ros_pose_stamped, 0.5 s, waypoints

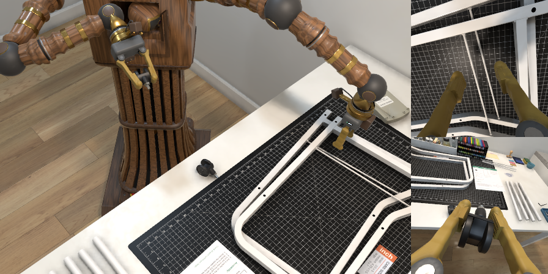R 388 59 1033, 75 52 -40, 57 -82 0, 28. L 412 626 862, -4 -9 -99, -80 60 -2, 47. Camera 1299 253 1878, -65 -2 -76, -5 100 1
right_pose: {position: {x: 0.3877, y: 0.0594, z: 1.0330}, orientation: {x: -0.797, y: -0.250, z: -0.525, w: 0.164}}
right_gripper: {position: 0.0284}
left_pose: {position: {x: 0.4121, y: 0.6260, z: 0.8619}, orientation: {x: 0.446, y: -0.894, z: 0.032, w: 0.040}}
left_gripper: {position: 0.0466}

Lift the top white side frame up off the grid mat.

right_pose: {position: {x: 0.3881, y: 0.0592, z: 1.0329}, orientation: {x: -0.798, y: -0.250, z: -0.523, w: 0.163}}
right_gripper: {position: 0.0185}
left_pose: {position: {x: 0.3911, y: 0.7327, z: 0.8468}, orientation: {x: 0.426, y: -0.903, z: -0.022, w: -0.052}}
